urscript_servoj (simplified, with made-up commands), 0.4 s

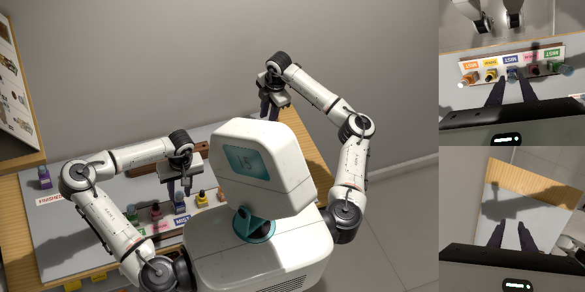R joints 87 39 -77 70 -96 100 111, 569 -289 159, 0 0 -100, -99 -16 0, 36. L joints 103 26 -103 109 -81 79 -100, 400 70 129, 0 0 -100, 0 100 0, 38. Torso joints 353. Base. Camera -544 404 1728, 54 -26 -80, -35 -94 7
right: servoj([1.5201, 0.6818, -1.3448, 1.2257, -1.6767, 1.7386, 1.9428])
right: rq_move(184)
left: servoj([1.8011, 0.4520, -1.7967, 1.8951, -1.4154, 1.3853, -1.7371])
left: rq_move(180)
set_torso([0.353])
set_base([0.000, 0.000, 0.0000])

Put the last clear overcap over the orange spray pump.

left: servoj([1.8514, 0.5340, -1.7791, 1.8616, -1.3546, 1.4418, -1.8341])
left: rq_move(172)
set_base([0.000, 0.000, 0.0004])
